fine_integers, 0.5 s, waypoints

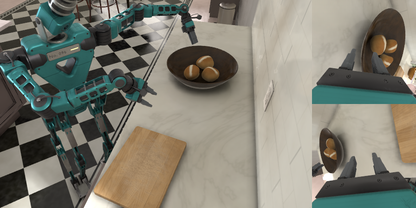R 481 216 141, 16 65 -75, 37 -74 -56, 48. L 182 783 115, 63 -2 -78, 69 -47 56, 49. Camera 1154 -268 866, -59 45 -67, 61 79 0
48091,21626,14134,-24164,-3930,-3606,4825,18187,78303,11473,22890,13729,7926,4865

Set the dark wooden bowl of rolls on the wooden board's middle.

48101,21622,14140,-24162,-3934,-3604,4825,21782,78399,6988,22858,13822,7981,4865
